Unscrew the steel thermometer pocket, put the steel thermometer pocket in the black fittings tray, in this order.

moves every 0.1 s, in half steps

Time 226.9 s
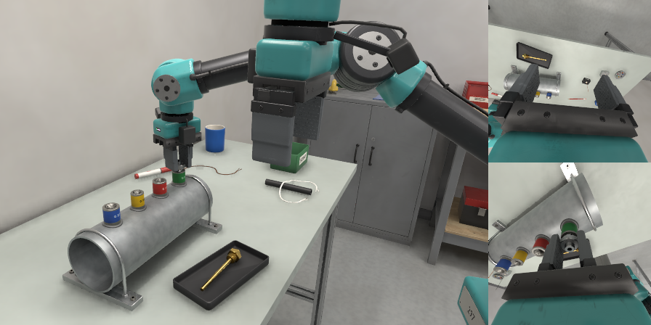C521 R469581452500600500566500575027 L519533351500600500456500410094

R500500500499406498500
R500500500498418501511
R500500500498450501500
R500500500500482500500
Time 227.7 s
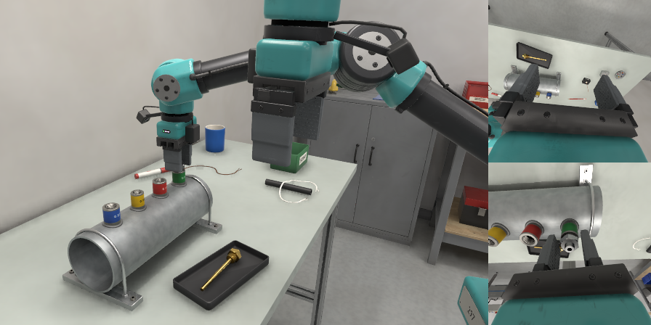C521 R469581452500600500539500592038 L519533351500600500456500410094

R500500500500600500500
R500500500500606500500
R500500500499604498500
R500500500501604498500
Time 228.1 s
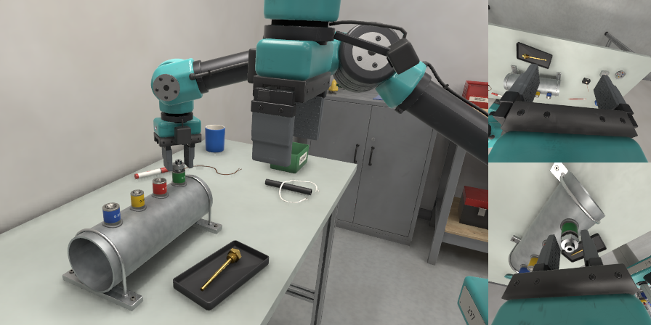C521 R469581452500600500593500536038 L519533351500600500456500410094

R500500500502606499500
R500500500500604500500
R500500500500602500500
R500502500502602499500
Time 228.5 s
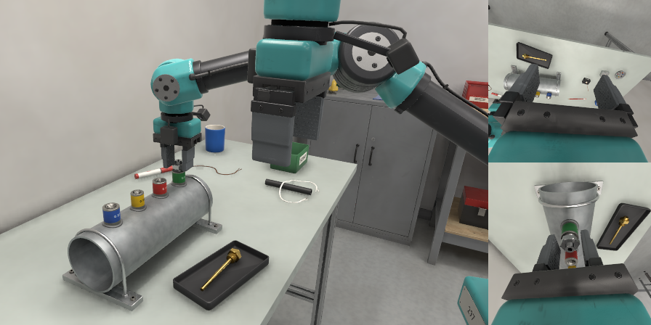C521 R469581452500600500591500459038 L519533351500600500456500410094

R500500500502604499500
R500500500500604500500
R500500500500604500500
R500500500500606500500
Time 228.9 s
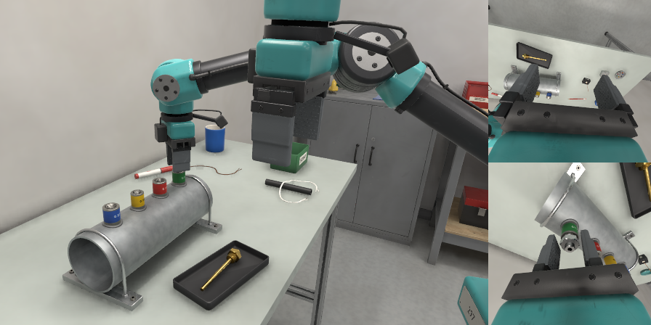C521 R469581452500600500535500406038 L519533351500600500456500410094

R500500500500604500500
R500500500500606500500
R500500500500602500500
R500500500502604499500
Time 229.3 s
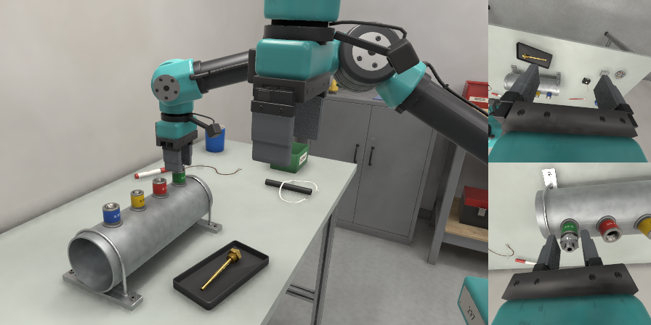C521 R469581452500600500457500410038 L519533351500600500456500410094

R500500500502604499500
R499500498500606500500
R500500500500604500500
R500500500500602500500
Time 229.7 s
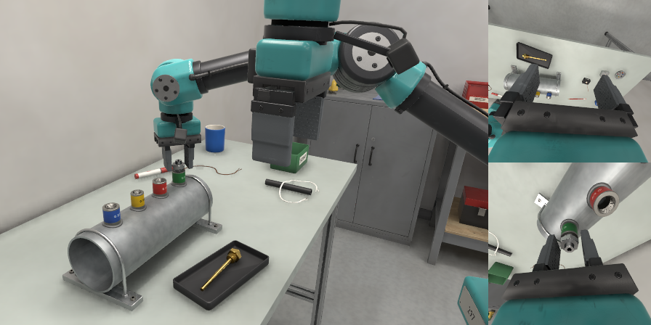C521 R469581451500600500405500468038 L519533351500600500456500410094

R500500500500604500500
R500500500500602500500
R500500500502602499500
R500500500502598499500
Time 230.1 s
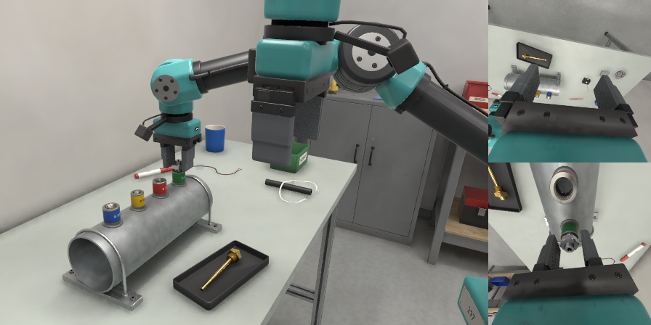C521 R469581451500600500410500544038 L519533351500600500456500410094

R500500500500586500500
R500500500500558500500
R500500500500524500500
hold
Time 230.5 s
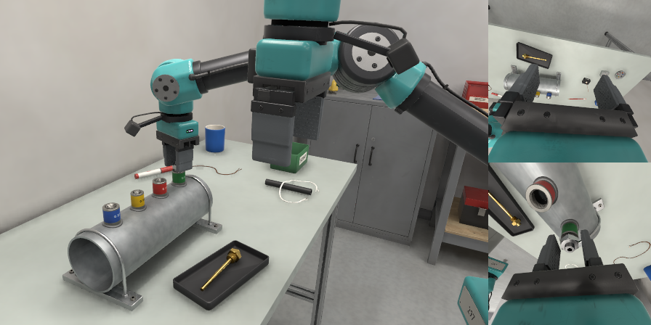C521 R469581451500600500431500573038 L519533351500600500456500410094

R500500500500498500485
hold
R500500500500500500500
hold
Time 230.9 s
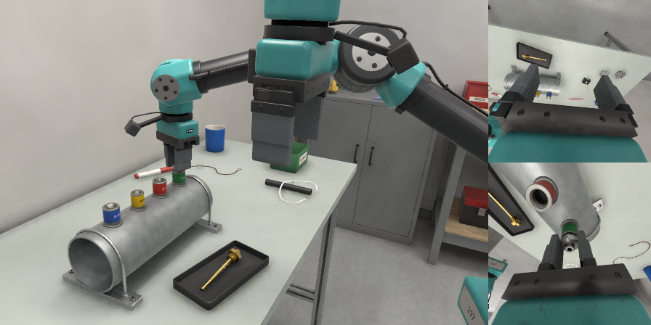C521 R469581451500600500431500572027 L519533351500600500456500410094

hold
R500500500500500500494
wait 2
R500500500500456500500
R500500500500412500500
R500500500500396500500
